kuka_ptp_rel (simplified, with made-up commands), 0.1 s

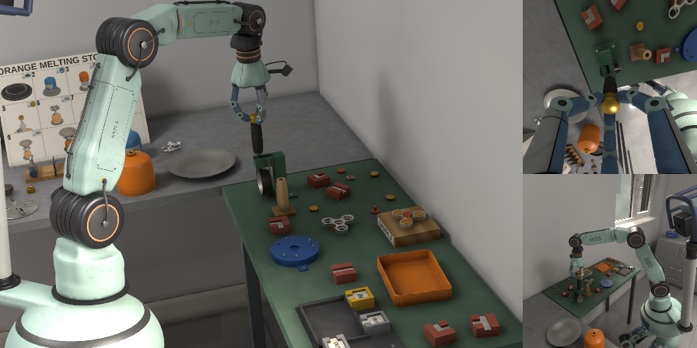R joints 19 13 79 4 77 166, 475 -150 227, 0 0 -100, -100 10 0, 22, tips 0 -19 145, 18 9 146, -16 9 145. Torso joints 148. Base. Camera -1299 -1098 1050, 79 42 -44, 43 -90 -9

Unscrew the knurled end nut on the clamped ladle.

PTP_REL {A1 -0.01, A2 -0.02, A3 -0.29, A4 -0.02, A5 0.33, A6 -4.11}
GRIP(6.5)
SET_index({index_x 1.3, index_y 0.4, index_z 1.2})
